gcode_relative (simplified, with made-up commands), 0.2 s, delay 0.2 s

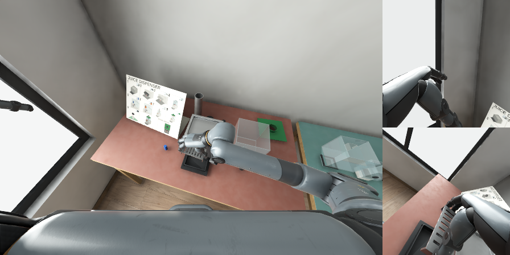R 390 0 173, 2 4 -100, 35 94 5, 96, tips 18 -24 116, 29 101 124, 6 100 123, -17 99 121. L 374 461 534, 75 -7 -66, -42 -83 -38, 96, tips 17 13 122, 29 -106 123, 6 -107 125, -18 -107 121. Base. Head 0 55. Camera 123 2 751, 57 0 -82, 0 -100 0

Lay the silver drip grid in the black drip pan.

T1 G91 G1 X-1.4 Y-5.5 Z-32.9 A-0.3 B0.0 C0.9 S92.6
